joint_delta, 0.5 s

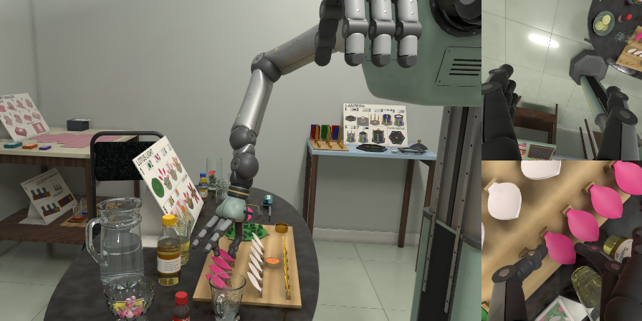R joints 61 50 -117 101 -21 -24 83, 430 -198 49, 24 26 -94, 70 62 35, 37, tips 0 -29 145, 23 95 135, 0 26 146, -23 95 136. L joints 4 133 5 124 -69 40 -138, 376 414 550, 0 0 -100, 0 -100 0, 126, tips 0 76 145, 23 -74 147, 0 -74 147, -23 -74 147. Torso joints 882. Base. Camera 537 823 530, -14 -97 -22, -99 13 3

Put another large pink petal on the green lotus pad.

R520524507531474503498485t500503500i500497502m500497500r500502498 B500500500
